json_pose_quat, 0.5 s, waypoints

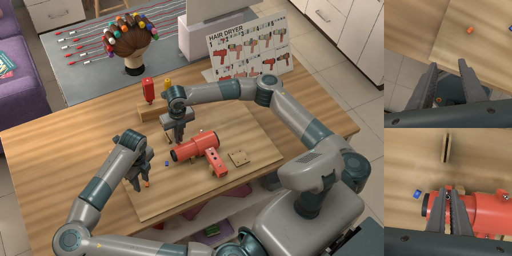R 660 -2 103, 0 0 -100, -19 -98 0, 8. L 539 247 180, 0 0 -100, 35 -94 0, 38. Base. Camera -149 546 1502, 47 -36 -80, -61 -80 0
{"right": {"position": [0.660, -0.002, 0.103], "rotation": [0.001, -0.995, 0.097, 0.000], "gripper": 0.008}, "left": {"position": [0.539, 0.247, 0.180], "rotation": [0.002, 0.984, 0.176, 0.000], "gripper": 0.038}, "base": [0.000, 0.000, 0.000]}

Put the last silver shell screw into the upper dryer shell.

{"right": {"position": [0.661, -0.002, 0.093], "gripper": 0.000}}
